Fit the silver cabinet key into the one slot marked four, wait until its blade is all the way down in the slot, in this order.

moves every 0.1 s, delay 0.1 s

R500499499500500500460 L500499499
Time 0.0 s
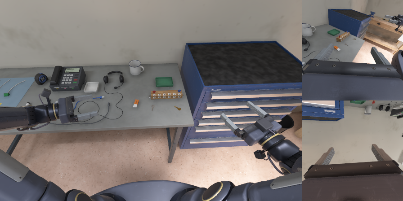C550 R579610335461508592409511460110e578535257 L439623350588520543546486412110e403550278

R498500500500499499460
R495501502499497497460
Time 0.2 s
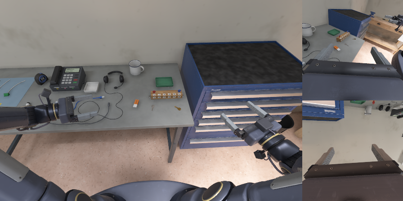C550 R579610335461509592409511460110e578535257 L439623350588520543546486412110e403550278

R489502506498493494500
R484503509497490491460
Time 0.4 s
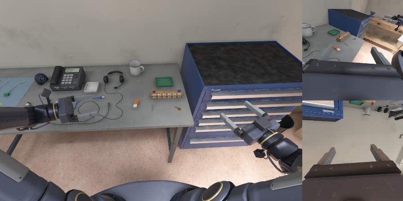C550 R578611336458511590411513457096e578535257 L439623350588520543546486412110e403550278

R480505512497488489460
R477506514497486489460
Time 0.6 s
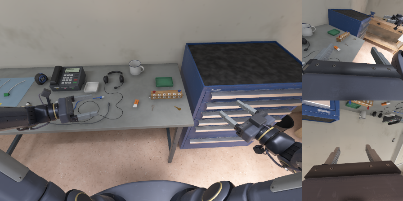C550 R574612338452516586416519449067e578535257 L439623350588520543546486412110e403550278

R476507515497486489500
R475507515498485489500
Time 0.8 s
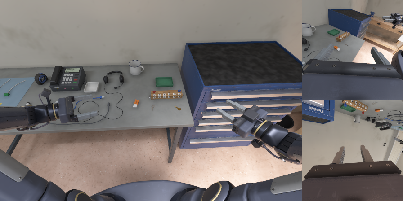C550 R569613341444522580423524440038e578535257 L439623350588520543546486412110e403550278

R474508516498485489500
R473509516499485489500
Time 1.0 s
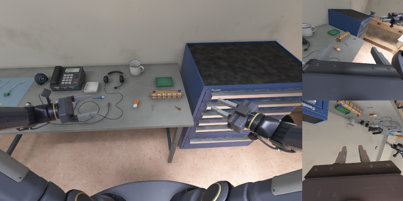C550 R563615345438528573432529432034e580536259 L439623350588520543546486412110e403550278

R471510518499484489500
R470511519500484490500
